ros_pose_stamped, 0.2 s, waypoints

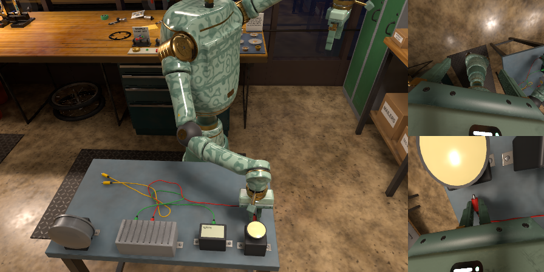R 511 -454 48, 8 -11 -99, -88 -48 -2, 12. L 511 133 477, 0 0 -100, 0 -100 0, 110. Base. Camera 723 -1021 937, -45 61 -65, 83 56 -4
right_pose: {position: {x: 0.5113, y: -0.4535, z: 0.0479}, orientation: {x: 0.857, y: -0.510, z: 0.064, w: 0.026}}
right_gripper: {position: 0.0124}
left_pose: {position: {x: 0.5115, y: 0.1331, z: 0.4773}, orientation: {x: 1.000, y: 0.000, z: 0.002, w: 0.001}}
left_gripper: {position: 0.1100}
base: {forward: 0.0000, left: 0.0000, turn_left: 0.000}

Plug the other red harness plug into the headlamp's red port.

right_pose: {position: {x: 0.5186, y: -0.4679, z: 0.0479}, orientation: {x: 0.858, y: -0.508, z: 0.065, w: 0.025}}
right_gripper: {position: 0.0004}
left_pose: {position: {x: 0.5118, y: 0.1327, z: 0.4777}, orientation: {x: 1.000, y: 0.000, z: 0.000, w: 0.000}}
base: {forward: -0.0001, left: 0.0002, turn_left: 0.000}
